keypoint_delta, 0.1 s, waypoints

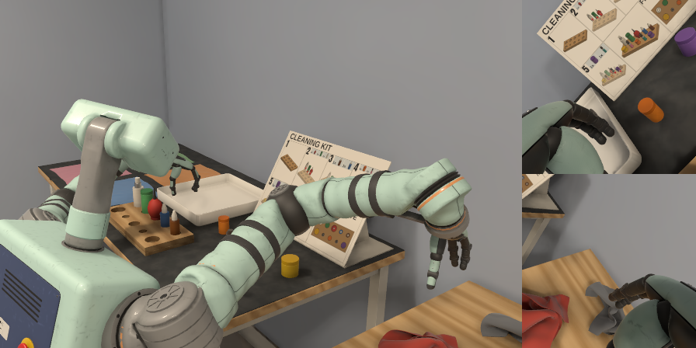R 309 428 767, 0 100 0, 70 0 72, 81, tips 13 -10 103, 18 89 104, 3 90 105. L -221 522 1415, -1 100 -1, -82 -1 -57, 54, tips 12 -6 105, 17 -72 106, 3 -73 105. Base. Camera 1461, 0 32 95, 100 0 0

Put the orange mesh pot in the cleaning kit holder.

R500500500499500499499499500 L583514502508500487495499516t500501500i500500500m500500500 B500500500
